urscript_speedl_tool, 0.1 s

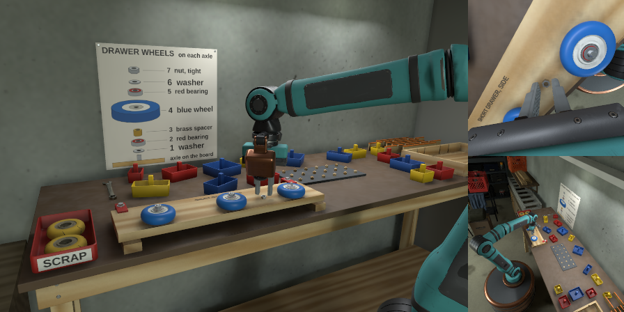R 82 283 790, 0 100 0, 97 0 -23, 21. Base. Camera 345, 0 24 97, 100 -1 0

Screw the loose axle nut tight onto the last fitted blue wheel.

speedl(in_tool([-0.003, -0.001, 0.017, 0.00, 0.00, 0.00]), a=5)
rq_move(206)
set_base([0.000, 0.000, 0.00])
